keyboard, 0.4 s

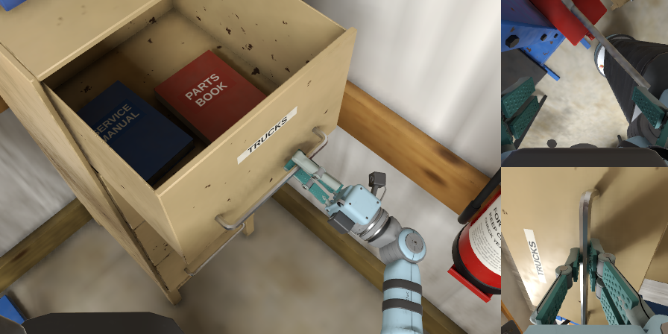R 66 746 431, -75 -34 56, -24 94 24, 11. L -641 562 182, 1 100 0, 100 -1 0, 120. Camera 821, -2 87 49, 100 3 0

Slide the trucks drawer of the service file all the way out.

R> d57 s56 x11
